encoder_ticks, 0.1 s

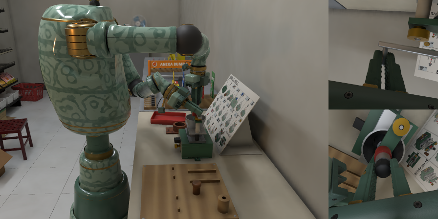R joints 95 11 -105 91 118 -89 152, 430 -5 1053, 0 0 -100, 72 69 0, 22. L joints 25 3 -65 109 2 -82 69, 427 -101 1043, 80 -37 -47, 42 91 0, 7. Torso joints 453. Base. Camera 242 -1132 1431, 4 94 -34, 100 -4 0
3123,2171,849,3079,3388,1032,3778,22,2329,2087,1314,3286,2074,1119,2837,7,453,0,0,2048

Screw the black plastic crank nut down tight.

3123,2170,849,3077,3388,1031,3777,32,2329,2087,1315,3286,2076,1121,2838,0,453,0,0,2048
